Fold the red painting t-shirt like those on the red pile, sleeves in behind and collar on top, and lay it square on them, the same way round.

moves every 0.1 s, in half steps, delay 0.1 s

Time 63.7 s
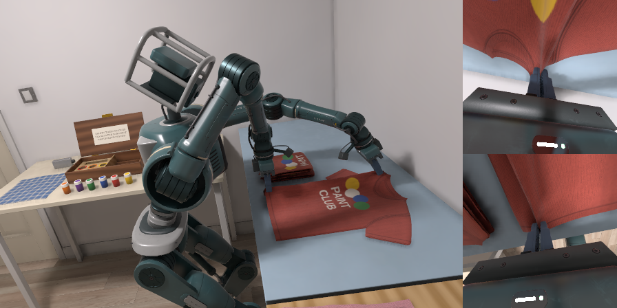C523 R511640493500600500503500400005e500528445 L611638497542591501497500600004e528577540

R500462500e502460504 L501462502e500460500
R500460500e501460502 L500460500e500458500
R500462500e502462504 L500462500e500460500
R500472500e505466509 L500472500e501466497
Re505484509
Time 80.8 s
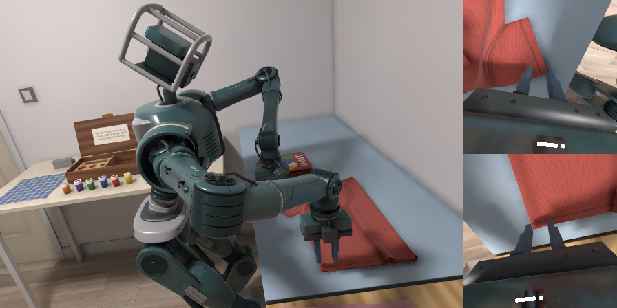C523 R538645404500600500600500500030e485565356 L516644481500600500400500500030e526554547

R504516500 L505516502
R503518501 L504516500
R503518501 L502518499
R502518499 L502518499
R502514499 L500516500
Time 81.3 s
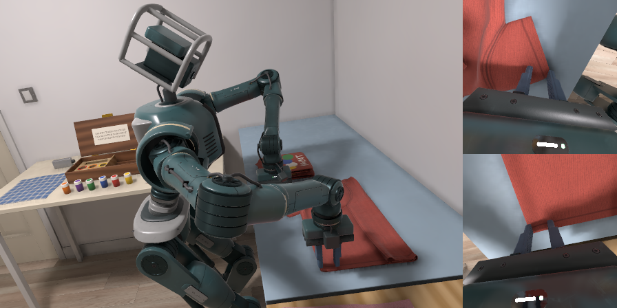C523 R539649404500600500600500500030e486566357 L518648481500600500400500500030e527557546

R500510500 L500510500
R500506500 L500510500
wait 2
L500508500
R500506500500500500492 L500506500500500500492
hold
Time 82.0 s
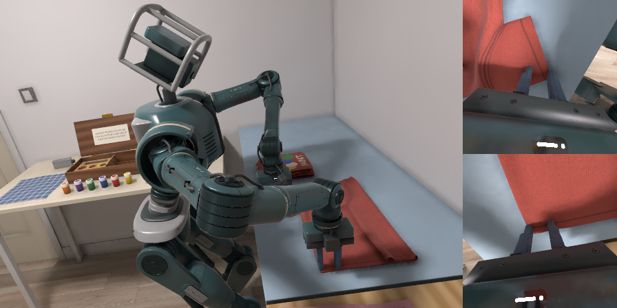C523 R539651404500600500600500500030e487567357 L518649481500600500400500500030e527557546

hold
hold
R499506498501500502495 L501506502501500502495
hold
L501506502500500500500
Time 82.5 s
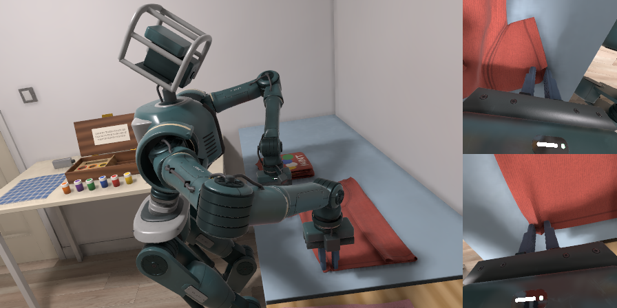C523 R540651404500600500600500501018e487567357 L518649481500600500400500500017e527557546

hold
R499506498498500501493 L499506503500500500494
hold
hold
hold
R497506499501500502497 L501506502503500501496
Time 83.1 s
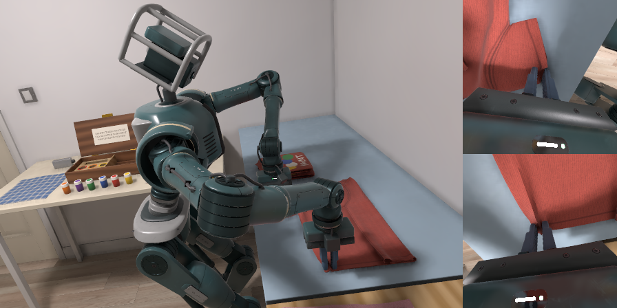C523 R540651404501600499600499501011e487567358 L518649481500600499400500500012e527557546

hold
hold
L500506500500500500500
R497506499501500502495 L500506500500500500495
hold
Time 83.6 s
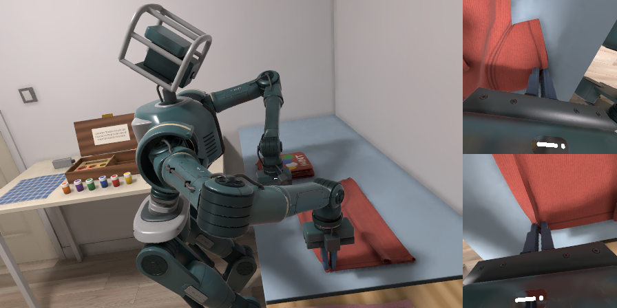C523 R540651404500600500600500501003e487567358 L518649481500600500400500500003e527557546

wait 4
R499502498 L501502502
R499498498 L501496502
R500496500499502503500 L501490502
R500494500500502504500 L500484500
R500490500500500504500 L502478499499500503500
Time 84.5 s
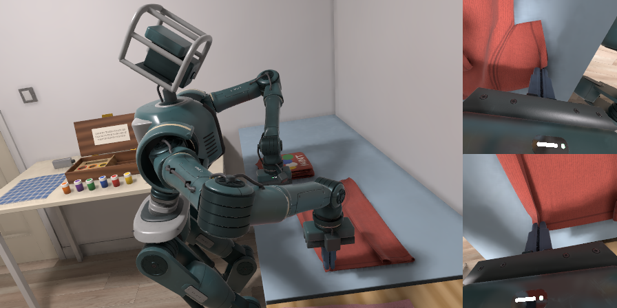C523 R540650404499600500600501500002e487567358 L518648481500600500400500500002e527557546

R501488502501500506500 L506472499
R503488501500500509500 L512466501
R504486500500500509500 L516464501501500502500
R504484500500500509500 L520460499
R504484500499500512500 L527458500501500502500
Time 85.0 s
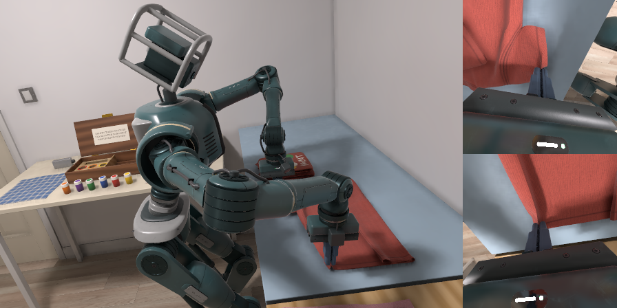C523 R540646404492600500600508500002e489565359 L521639481498600500400498500002e526553549

R506484499499498512500 L536458500499500503500
R509484500499500512500 L542462499e495486507
R512484501500500513500 L547466499501500502500e496488502
R512486501502500513500 L549470500501500502500e498494501
R511490499501500511500 L552476501501500502500
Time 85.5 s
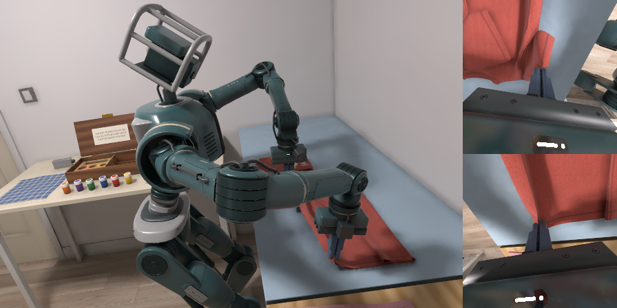C523 R543642404480598500598520500002e494564362 L531628481496600500400496500002e524549552

R513492498499500512500 L556480501501500502500
R513494500499500512500 L558486500499500503500
R513494500499500512500 L560492499499500503500
R513496500499500512500 L560496499501500502500
R513498500501500511500 L560500499
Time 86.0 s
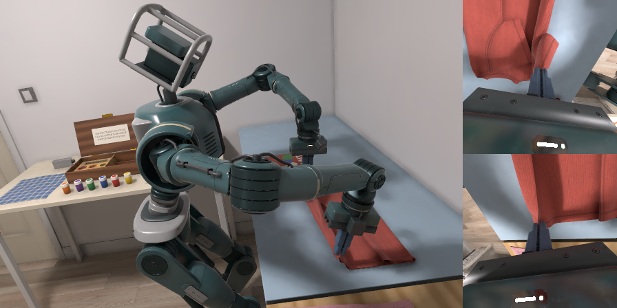C523 R546640404470595500595530500002e500563367 L547624481493600500400493500002e525551551

R513502500502500513500 L560508499501500502500
R513502500500500513500 L556514501
R513504500499500512500 L554518500499500503500
R511506499499500512500 L549522500
R509508500499500512500 L547526501
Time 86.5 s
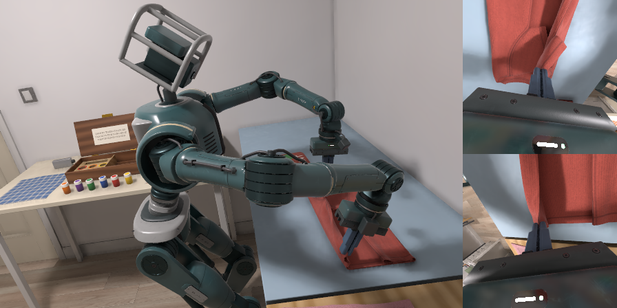C523 R550641404459591500591541500002e507565373 L562627482490599500401490500002e527557544

R511510499501500511500 L543530501501500502500
R509510500501500511500 L536534500
R506510499499500512500 L531536500
R504510500498498510500 L524536499500500500500
R504512500500500509500 L518534500499500503500
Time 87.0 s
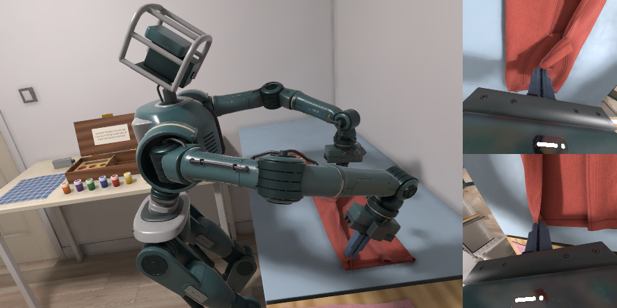C523 R552643404449586500586551500002e512568379 L572636482488599500401488499002e528566536

R503510501500500509500 L512530501
R503508501499500507500 L506526499
R502506499500500504500 L504520500
R500504500500500504500 L503516501
R500504500 L500510500501500502500
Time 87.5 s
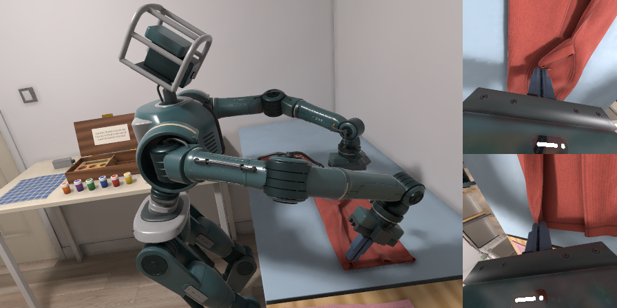C523 R552646404444583500583556500002e516572383 L575643482487599500401487499002e528572532

L500506500
hold
hold
R500500500501500502500 L500500500
hold
hold
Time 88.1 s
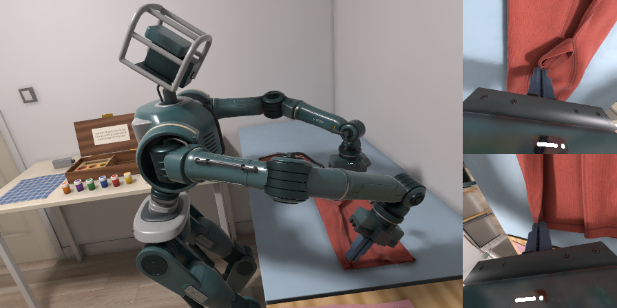C523 R552646404442582500582558500002e516572384 L575644482486599500401486499002e528573531

hold
L497500499
L493500499
R500500500499500503500 L489500501499500503500
R502500499500500504500 L487500502500500504500
R502502499501500506500 L487502500
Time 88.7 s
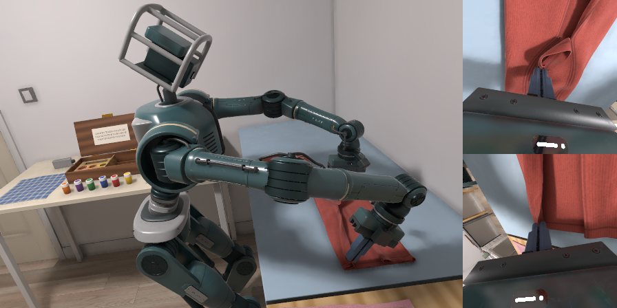C523 R552646404442581500581558500002e517573385 L573644482485599500401485499002e528573532

R502500499500500504500 L487502500499500503500
R500500500500500504500 L489500501499500503500
L494498501
L496500500501502502500
hold
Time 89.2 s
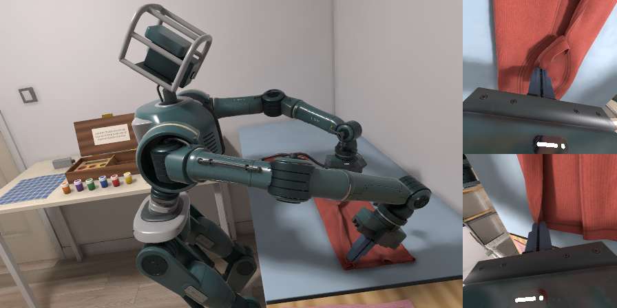C523 R553646404439579500579561500002e518574387 L570644482483599500401483499002e528573534

hold
hold
R502500499 L506500499499500498500
L513498498500500496500
R503500501 L518498500500500496500
R504500500500500500511 L519498502500500496511
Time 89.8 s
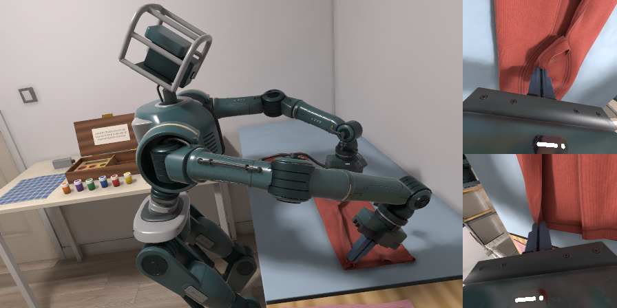C523 R553646404439579500579561500002e518574388 L572644481485599500401485500002e528573532

R504500500499500498500 L513498500500500496500
R504498500500500496517 L511498499500500496521
R507496501500500491500 L511500499500500496500
R509496500501500488500 L511500499500500496505
R513498500501500484500e492480484 L513500500500500496500
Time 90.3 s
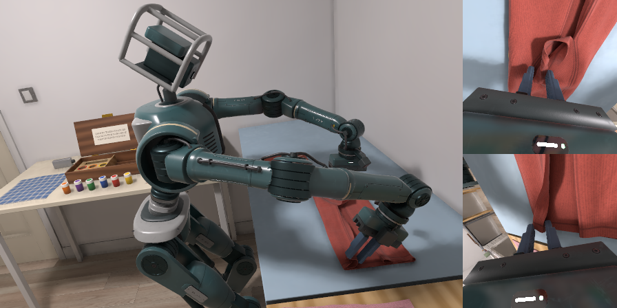C523 R554646404442581500581558500022e518573387 L575644482488599500401488500025e528573531

R518500500500500478500 L516500501499500494500
R522502500498500474500 L521500501501500493500
R527504500498500470503 L525500501500500491500
R529504499500500469500 L529498499500500491500
R529502499502500468500 L527498500500500491500
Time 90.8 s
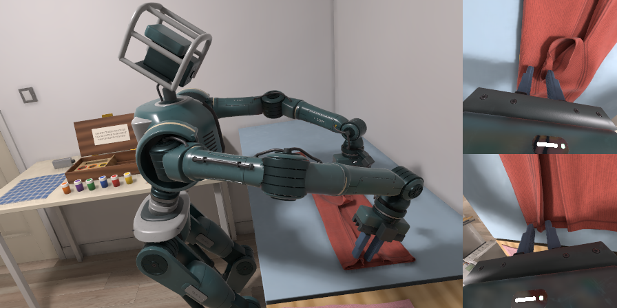C523 R560646404461592499592539500024e514568381 L580644482494600500400494500026e528573529

R530500501501500466500 L524494499501500493500
R527496500500500469500 L521488501501500493500
R522486500500500473500 L513480500
R521474501499500476497 L506472499
R514466502499500480500 L497468499
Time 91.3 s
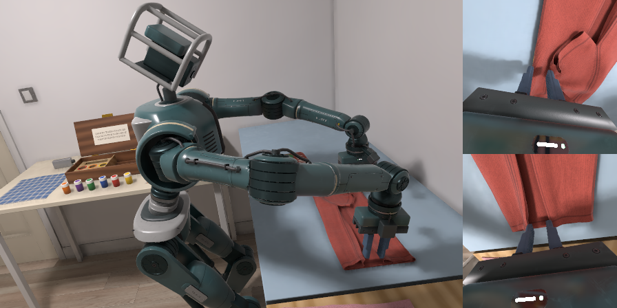C523 R568644404491600500600509500025e507564373 L586640482500600500400500500026e527572526

R507462501500500487500 L491466500
R504474498501500493500 L494478501
hold
R500500500 L500500500
hold
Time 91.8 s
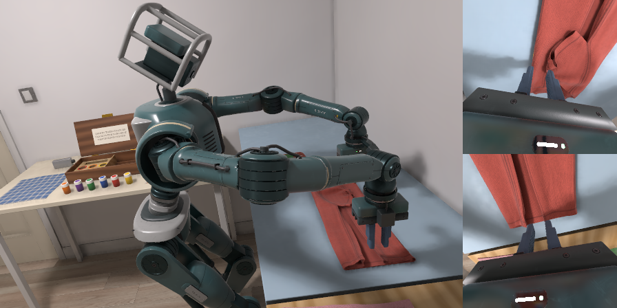C523 R569638404500600500600500501022e504562370 L585635482500600500400500500026e527568529

R500500500500500500503
hold
hold
hold
R500500500500502500514 L497500499
R500500500500504500500 L493502499
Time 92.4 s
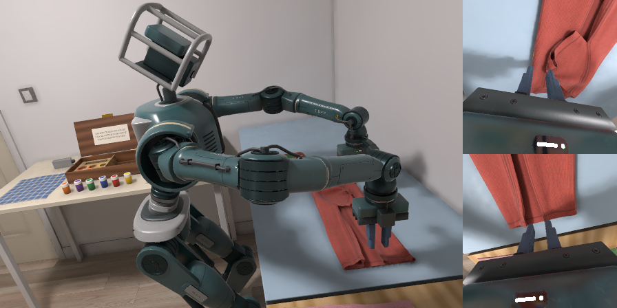C523 R570638404500600500600500500025e504562371 L585635481500600500400500500026e527568529

R503500501500508500500 L487502502
R504500500500512500500e505496506 L483504502
R504500500501516502500 L476506501e502486521
R507500501501520502500 L469508500
R509500500503524501500 L466508499499498503500
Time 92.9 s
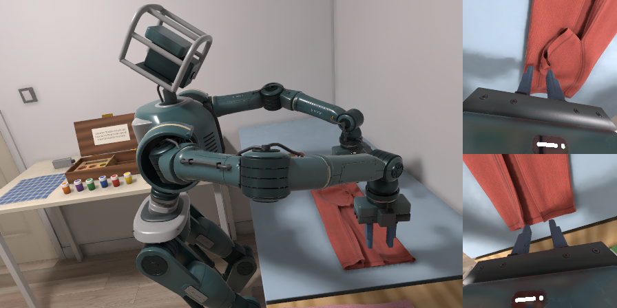C523 R571638404499600500599501487036e505562372 L579636482501600500400501500026e528565534

R509502500503530501500 L463512498
R509502500501532502500 L462514499
R512500501501532502500 L462516499
R512500501501534502500 L464518500
R512502501501534502500 L470520499
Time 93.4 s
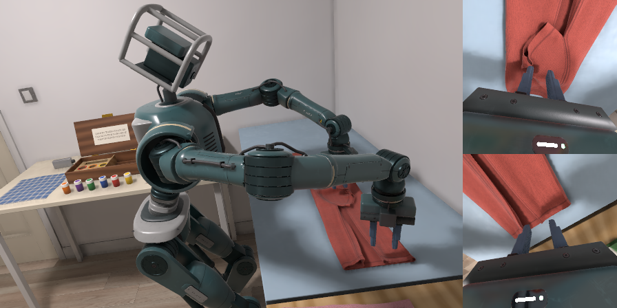C523 R574638404498600502591503458036e507562374 L569640481500600500400500499026e528564540

R511500499503534501500 L482520500
R511500499502534499500 L493520499
R512502501501534502500e508492512 L499518498
R512502501501534502500e511494512 L506516499
R513498500501534502500 L512510501
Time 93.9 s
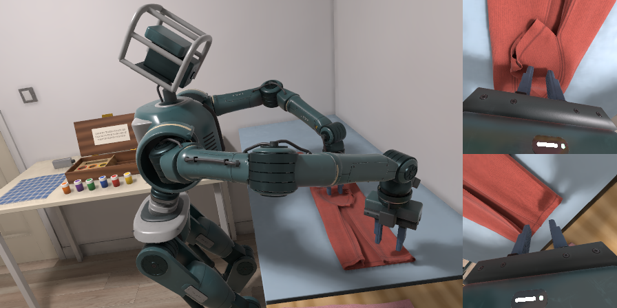C523 R576639404498600504575504434036e509562376 L567645481500600500400500499026e528565541

R512500501503534501500 L515506499
R512502501503534501500 L522502500
R513502498501534502500 L530500501
R512500501501534502500 L531500500
R512500501501534502500 L529500499
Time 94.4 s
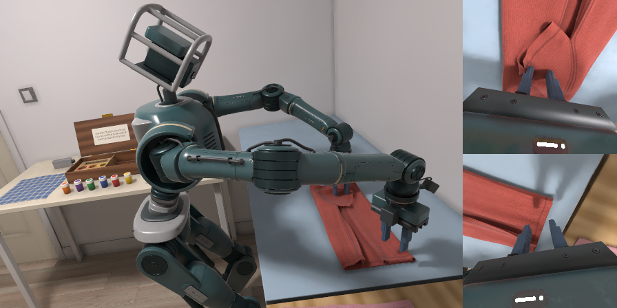C523 R580639404498600506549506413036e511563378 L573646481500600500400500499026e528568538

R512500501501532502500 L529500499
R511500499503532501500 L530500501
R511502499503532501500 L527498500
R511502499500530500500 L524496499
R510500502500526500500 L520492499
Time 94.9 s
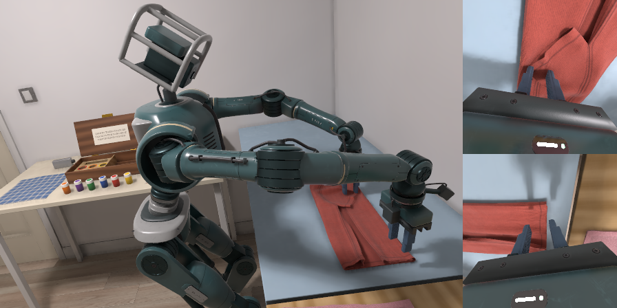C523 R583639404499600508520508402036e513563380 L581646481499600500400499499026e528572532

R509500500501522502500 L515486499
R506500499501518502500 L511478499
R504500500500514500500 L510472497499500498500
R503500501500508500500 L507474496499494498500
R503500501500504500500 L503478496501490497500
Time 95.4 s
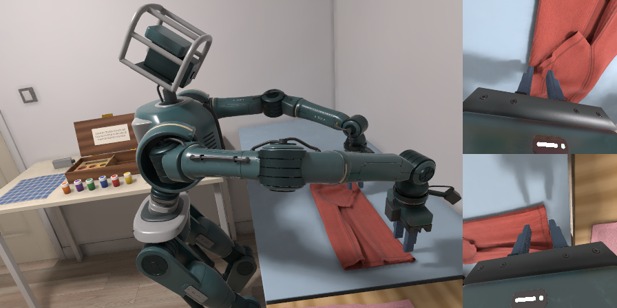C523 R585639404500600508502508400036e514564381 L584640481500600500400500498026e527571528

L499488498501492497500
hold
hold
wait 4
R497500499
hold
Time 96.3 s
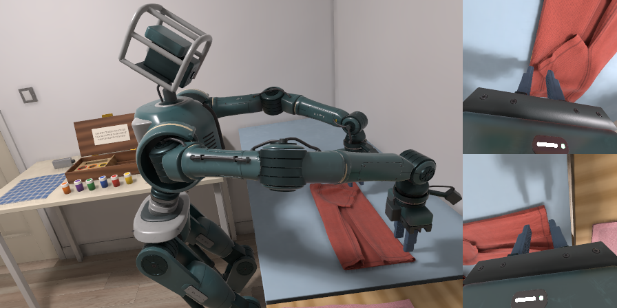C523 R585639404500600508501508400036e514564382 L584638481501600500400501494026e527569529

hold
hold
L497492495497486499510
L492486488496472497500
L487482484498468496500
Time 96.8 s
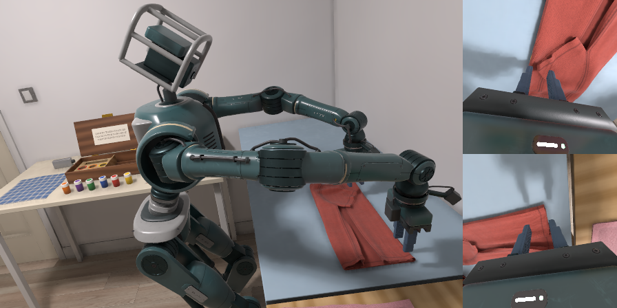C523 R584639404500600508501508400036e514564381 L584637480502600499401502487034e528569529

L483484480498468496500
L479484477498470496500
L477486476498470496500
L473486473497468495500
L470488472497468495500
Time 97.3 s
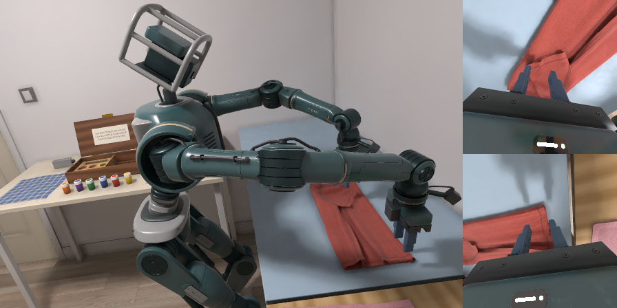C523 R584639404500600508501508400036e514564381 L578633474506600499409505458036e527563530

L469490471498468496500
L471492470498468496500
L469494471498468496500
L470496472498468496500e492478484
L470498472496468496500
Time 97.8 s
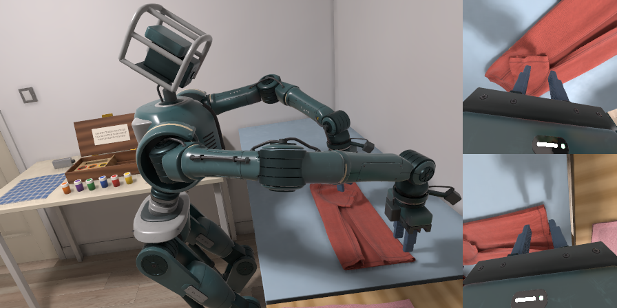C523 R584639404500600508501508400036e514564381 L570630466511599500426508433036e526558528

L469498473494468496500
L466500472494470496500
L466502472494470496500
L463502472495468498500
L463500472495468498500
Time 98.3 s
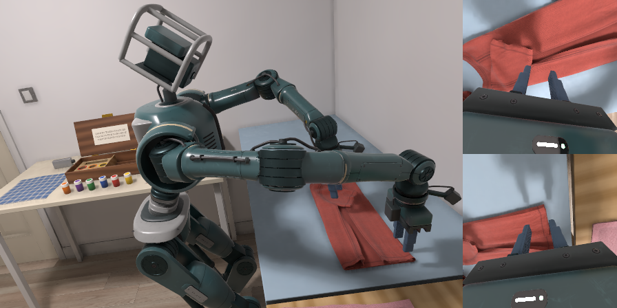C523 R584639404500600508501508400036e514564381 L561631458516599499449507414036e524553525

L461502471494468496500
L459504472496468496500
L458504470496470496500
L455506469494470496500
L459506472495470498500e490496476
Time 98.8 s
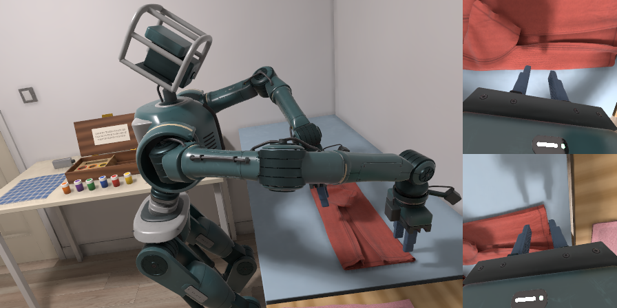C523 R584639404500600508501508400036e514564381 L550631450520598499477504403036e522549518

L462506474495474498500e495506482
L467506479496478497500e496508484
L473504482497484499500e498510487
L482502487497490499500e503514496
L489502492499492498500e504514498
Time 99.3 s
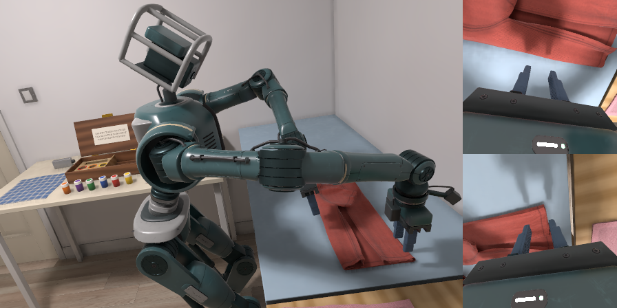C523 R584639404500600508501508400036e514564381 L541633443522597500498500400036e520551513

L495502498500496500500
hold
L500500500
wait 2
R501500502
R500500504 B500498500
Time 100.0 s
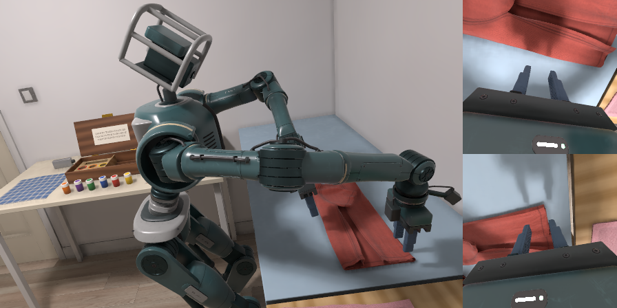C523 R584639404500600508501508400036e514564381 L540633443522597500500500400036e521552513

R497500508 B500496500
R496500511 B501494500
R497500513 B502493500
R496500515 B502492500
R496500518 B502491500
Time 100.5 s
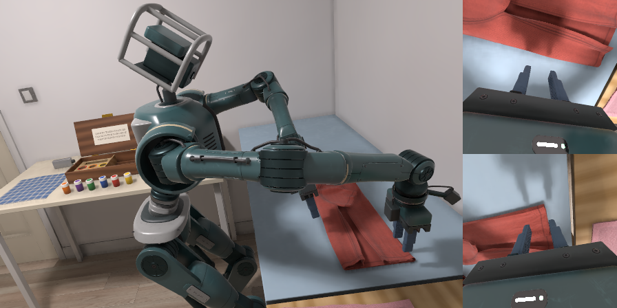C523 R584639404500600508501508400036e514563379 L541633441522597500500500400036e521552510

R495500521 B503490500
R494500523 B503488500
R495500525 B503487500
R493500526 B504487500
R492500529 B504486500
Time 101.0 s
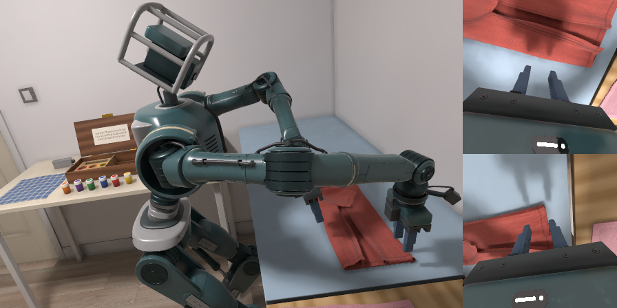C523 R584639404500600508501508400036e516562374 L542633435522597500500500400036e522552504

R493500530 B504485500
R492500529e505490509 B504485500
R493500530 B504485500
R492500533500502500500 B504484500
R491500531 B504484500
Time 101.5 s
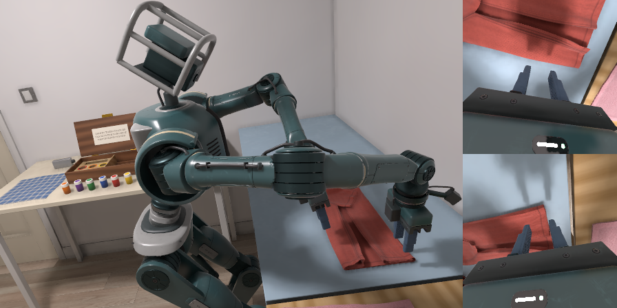C523 R584639404500600508501508400036e520560366 L545633426522597500500500400036e525552495

R493500530 B504484500
R493500530 B504484500
R493500530 B504485500
R494500528 B503486499
R494500528 B503486499
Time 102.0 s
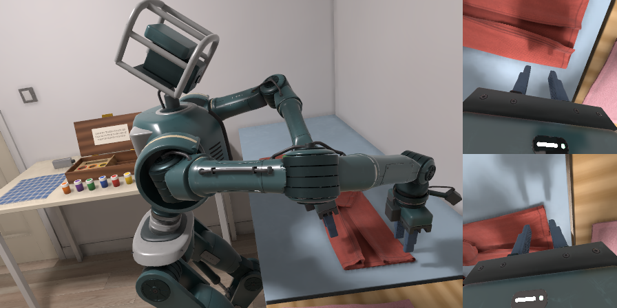C523 R584639404500600509500509400036e523560361 L547633418522597500500500400036e527552488

R493500526 B503487500
R494500523 B503488500
R495500521 B503489500
R495500521 B503490500
R496500518 B502491500
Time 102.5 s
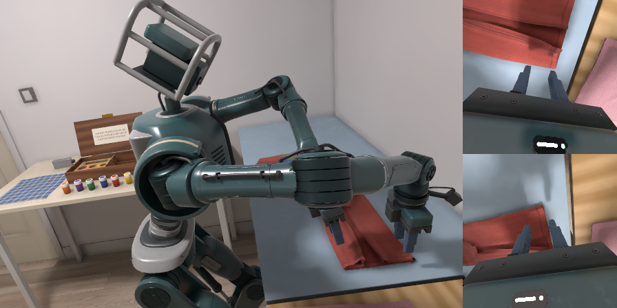C523 R584639404500600509500509400036e526559357 L548633411522597500500500400036e529552481

R496500513 B502493500
R496500511 B502494500
R498500510 B501495500
hold
R499500503 B500499500
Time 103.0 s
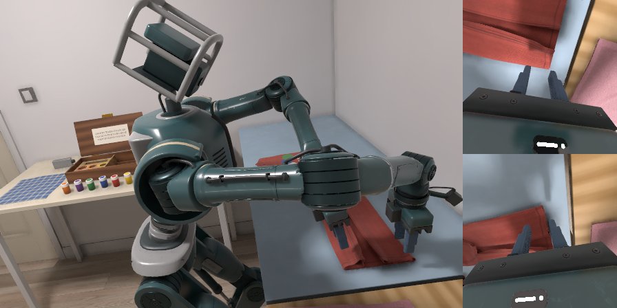C523 R584639404500600509500509400036e528559354 L549633407522597500500500400036e530552477

hold
hold
hold
hold
L502504499
R503502501 L504508496502500499500
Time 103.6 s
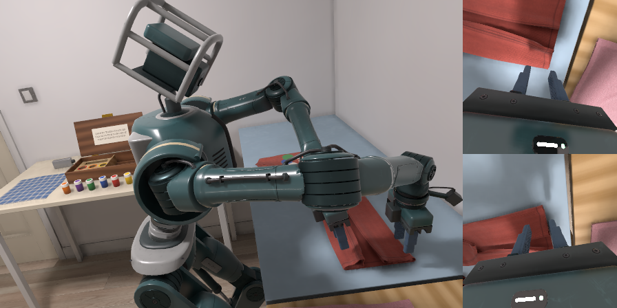C523 R584639404500600509500509400036e528559354 L549633407522597500500500400036e530552476

R503506501 L510514493504500500500
R504510503 L513522491504500500500e502534481
R505512502 L514526488506500499500e501542484
R505512502 L514528488506500499500e500548482
R504514500 L513526491506500499500e499546485
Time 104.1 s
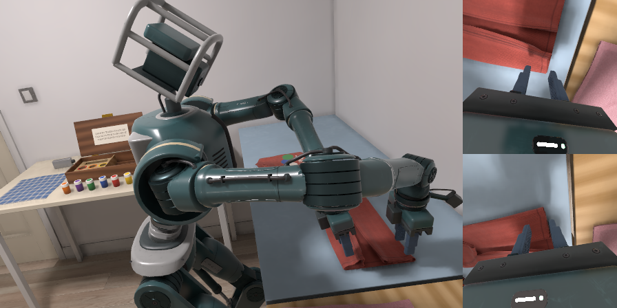C523 R585641404500600509500509400036e529560355 L552637405522597504500504400036e530559473

R503516501 L508526494507500501500e496542484
R503518501 L505524497504500500500e498534492
R503518501 L504524498e500528496
R501520502 L504522498e501526497
R501522502 L502522499e502524499
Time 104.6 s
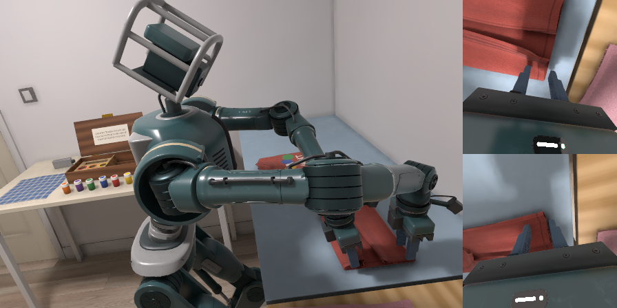C523 R586646404500600509500509400036e530563357 L554645403522597509501509400036e529571469

R500520500 L502518499e498520501
R500516500 L503514501e501520502
R502510499 L500510500e500514500
R502508499 L500508500e500512500
Le501512502
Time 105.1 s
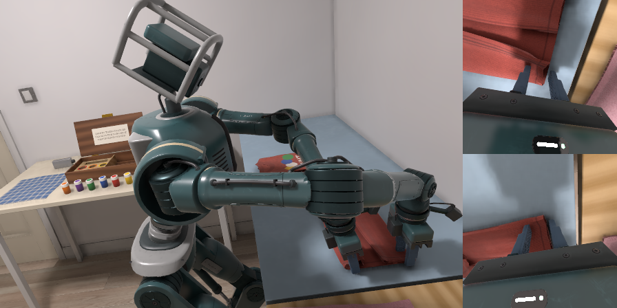C523 R586650405500600509500509400036e530565358 L555649403522597509501509400036e529575470

hold
R500500500
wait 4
R502502499
hold
hold
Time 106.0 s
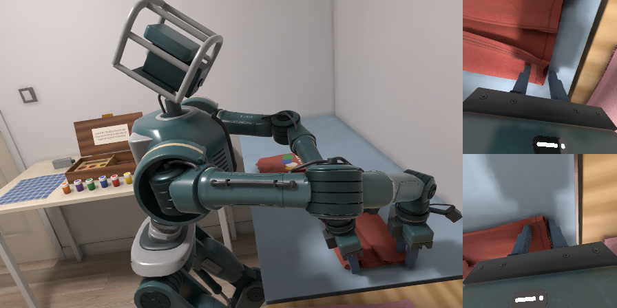C523 R586651405500600509500509400036e530566358 L555649403522597509501509400036e529576470

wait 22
R500502500
R500504500
R502506499
R502506499
hold
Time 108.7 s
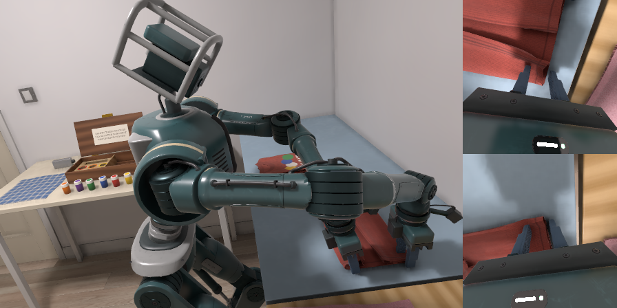C523 R586651405500600509500509400036e530566358 L555649403523597509501509400036e529576470

hold
R500504500500500500493 L500506500500500500493
hold
hold
hold
R501504497498500501490 L499506498498500501490
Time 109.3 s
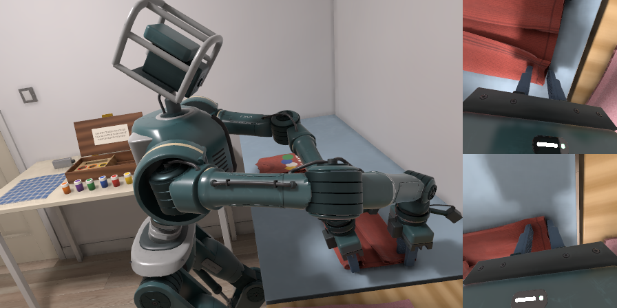C523 R586651405500600509500509400029e530566358 L555649403523597509501509400030e529576470

R501504497498500501490 L499506498498500501490
hold
R500506500500500500503 L499506498500502500503
R500506500500500500495 L499506498500502500495
L500506500
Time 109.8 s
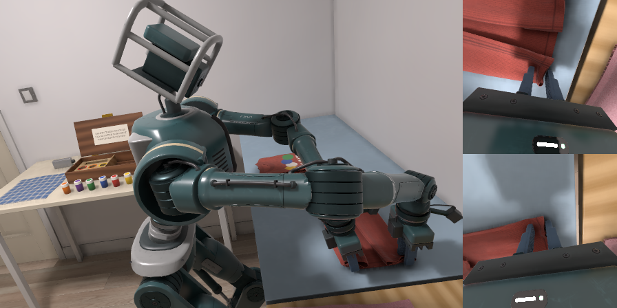C523 R586651405500600509500509400022e530566358 L555649403523597509500509400023e529576470

R499506498
hold
R499506498500500500492 L500506500498500501493
hold
hold
